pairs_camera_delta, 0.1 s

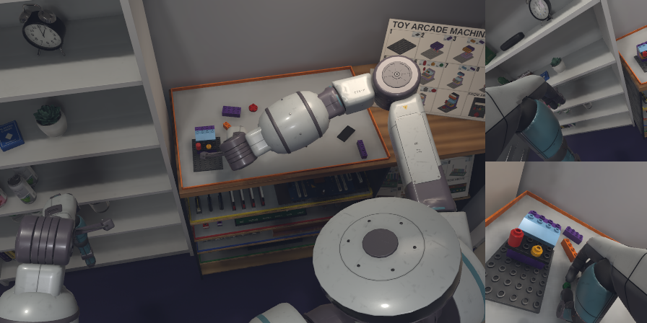R -23 -21 1426, 0 49 87, 8 -87 49, 5, tips 24 40 133, 26 76 135, 9 54 93. L -369 163 982, 0 55 83, 47 73 -49, 119, tips 21 14 152, 30 -130 154, 6 -130 154. Camera 1183, 0 -55 -83

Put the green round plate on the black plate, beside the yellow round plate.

R: position x=+0 y=+1 z=+2 grip=-1 thumb thumb_x=+0 thumb_y=+1 thumb_z=+0 index index_x=+0 index_y=-2 index_z=+0 middle middle_x=+0 middle_y=+0 middle_z=+0 | L: position x=+0 y=+0 z=+0
